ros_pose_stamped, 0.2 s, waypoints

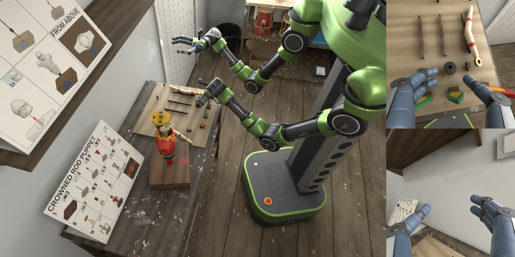R 600 -431 1075, 96 17 21, 17 -99 0, 74, tips 0 -46 146, 12 45 146, -12 45 146. L 497 -280 825, 39 -30 -87, -60 -80 0, 46, tips 0 32 146, 12 -31 146, -12 -31 147. Base. Camera 655 703 1877, -6 -60 -80, -99 14 -4
right_pose: {position: {x: 0.5997, y: -0.4313, z: 1.0754}, orientation: {x: -0.628, y: -0.054, z: -0.774, w: 0.066}}
right_gripper: {position: 0.0741}
right_thumb: {thumb_x: 0.0000, thumb_y: -0.0463, thumb_z: 0.1457}
right_index: {index_x: 0.0115, index_y: 0.0450, index_z: 0.1462}
right_middle: {middle_x: -0.0115, middle_y: 0.0449, middle_z: 0.1462}
left_pose: {position: {x: 0.4971, y: -0.2800, z: 0.8255}, orientation: {x: 0.918, y: -0.305, z: 0.241, w: 0.081}}
left_gripper: {position: 0.0460}
left_thumb: {thumb_x: 0.0000, thumb_y: 0.0319, thumb_z: 0.1456}
left_index: {index_x: 0.0115, index_y: -0.0312, index_z: 0.1463}
left_middle: {middle_x: -0.0115, middle_y: -0.0313, middle_z: 0.1470}
base: {forward: 0.0000, left: 0.0000, turn_left: 0.000}

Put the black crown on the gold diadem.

right_pose: {position: {x: 0.5999, y: -0.4310, z: 1.0754}, orientation: {x: -0.628, y: -0.054, z: -0.774, w: 0.066}}
right_gripper: {position: 0.0747}
right_index: {index_x: 0.0115, index_y: 0.0458, index_z: 0.1462}
right_middle: {middle_x: -0.0115, middle_y: 0.0457, middle_z: 0.1462}
left_pose: {position: {x: 0.5023, y: -0.2832, z: 0.8156}, orientation: {x: 0.918, y: -0.305, z: 0.242, w: 0.081}}
left_gripper: {position: 0.0461}
left_thumb: {thumb_x: 0.0000, thumb_y: 0.0321, thumb_z: 0.1456}
left_index: {index_x: 0.0115, index_y: -0.0313, index_z: 0.1463}
left_middle: {middle_x: -0.0115, middle_y: -0.0312, middle_z: 0.1471}
base: {forward: -0.0001, left: -0.0001, turn_left: 0.000}
